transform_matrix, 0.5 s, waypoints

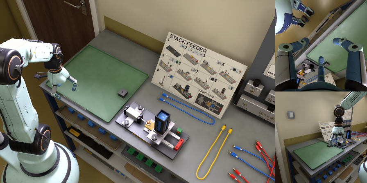R 267 127 1065, 0 -1 -100, 97 24 0, 73, tips 0 -45 147, 38 22 146, -39 22 147. Base. Camera -181 -621 2104, 49 35 -80, 57 -82 -1
matrix: -0.242 0.970 0.000 0.267 0.970 0.242 -0.006 0.127 -0.006 -0.001 -1.000 1.065; gripper: 0.073; thumb: 0.000 -0.045 0.147; index: 0.038 0.022 0.146; middle: -0.039 0.022 0.147
base: 0.000 0.000 0.000

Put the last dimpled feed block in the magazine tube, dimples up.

matrix: -0.011 1.000 0.006 0.268 1.000 0.011 0.005 0.129 0.005 0.006 -1.000 0.951; gripper: 0.074; index: 0.038 0.023 0.146; middle: -0.039 0.023 0.147
base: -0.001 0.000 0.000
